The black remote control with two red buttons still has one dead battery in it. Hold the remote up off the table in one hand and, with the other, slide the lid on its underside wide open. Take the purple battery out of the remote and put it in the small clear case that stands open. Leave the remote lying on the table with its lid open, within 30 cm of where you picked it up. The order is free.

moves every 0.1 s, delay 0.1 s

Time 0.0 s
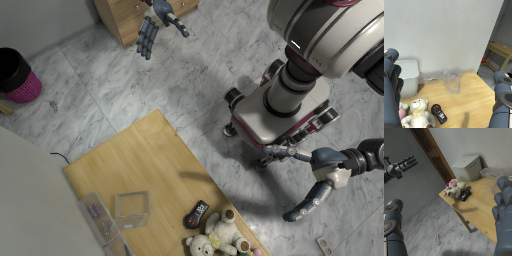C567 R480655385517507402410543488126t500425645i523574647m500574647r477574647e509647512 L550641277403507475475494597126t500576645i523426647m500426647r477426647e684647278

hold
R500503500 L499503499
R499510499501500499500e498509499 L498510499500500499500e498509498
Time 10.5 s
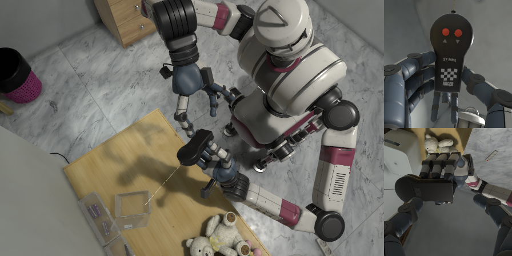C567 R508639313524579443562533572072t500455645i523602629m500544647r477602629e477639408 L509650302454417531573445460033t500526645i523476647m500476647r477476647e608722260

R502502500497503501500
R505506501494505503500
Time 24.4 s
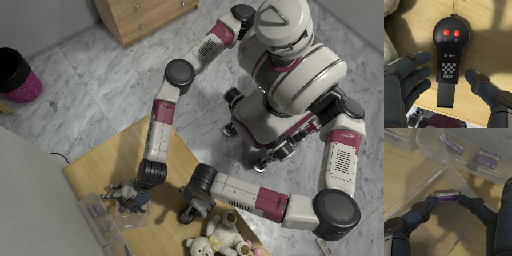C567 R444733274452582469419472552029t500474645i523584643m500521647r477584643e490679369 L504730275490598485420501560048t500533645i523468647m500468647r477468647e585660261

L500491500
hold
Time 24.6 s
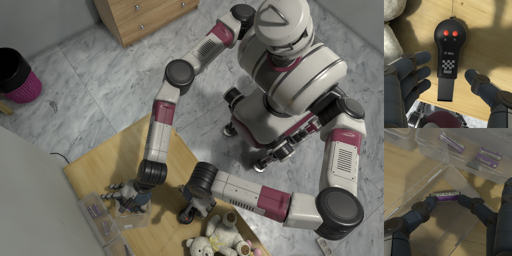C567 R444734274452582469419472552029t500474645i523584643m500521647r477584643e490680369 L504726275490598485420501560048t500533645i523468647m500468647r477468647e585658261

hold
Ri500505497m500457474r500505497 L500493500
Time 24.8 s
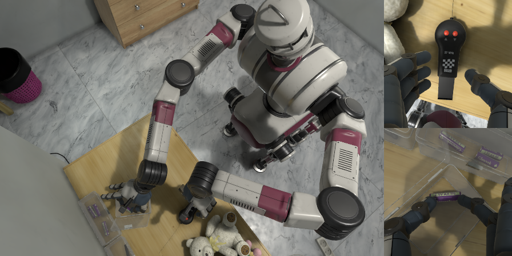C567 R444734274452582469419472552029t500474645i523584643m500521647r477584643e490680369 L504725275491598485420501560048t500533645i523468647m500468647r477468647e585658261

Rt500524490m500466482 L501486500
Rt500510497i500510493m500486495r500510493 L503480501500500502500
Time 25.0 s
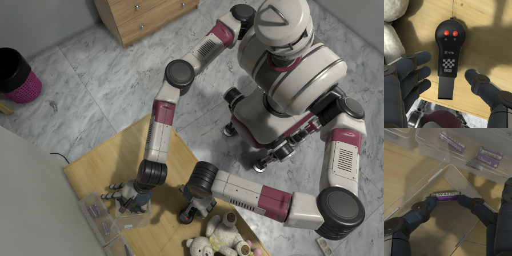C567 R444734274452582469419472552029t500474645i523585643m500521647r477585643e490680369 L504725275491598485420501560048t500533645i523468647m500468647r477468647e585658262

Rt500499500i500512491m500502500r500512491 L505478502499500503500
Rt500498500m500505500 L508475503498501505500e516493496
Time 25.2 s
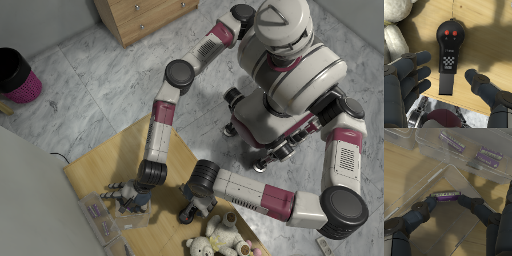C567 R444734274452582469419472552030t500474645i523589640m500521647r477589640e490680369 L504720275490598485420500560048t500533645i523468647m500468647r477468647e587656262

R500498500i500508493m500505500r500508493 L511474504497501507500
R500489500 L515475505496501509500
